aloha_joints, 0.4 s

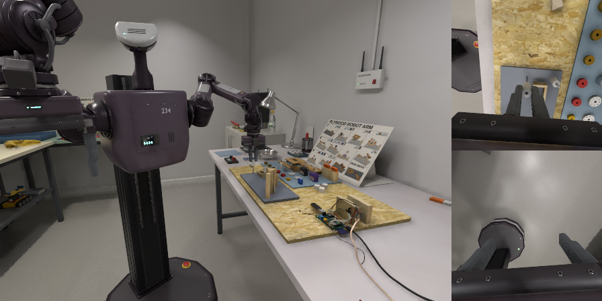R joints -12 139 27 106 -80 47 128, 425 -323 298, 0 0 -100, 0 -100 0, 110. L joints 56 144 -73 136 -68 15 59, 145 487 105, 0 0 -100, 50 86 0, 15. Torso joints 592. Base. Camera 847 -339 410, -72 66 -23, 68 73 -3
[0.981, 2.512, -1.268, 2.378, -1.178, 0.267, 1.036, 0.14, -0.218, 2.429, 0.465, 1.852, -1.399, 0.828, 2.234, 1.00, 0.592, 0.000, 0.000, 0.000]

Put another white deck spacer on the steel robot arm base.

[0.981, 2.504, -1.287, 2.377, -1.167, 0.250, 1.036, 0.00, -0.218, 2.429, 0.466, 1.852, -1.399, 0.828, 2.234, 1.00, 0.592, 0.000, 0.000, 0.000]
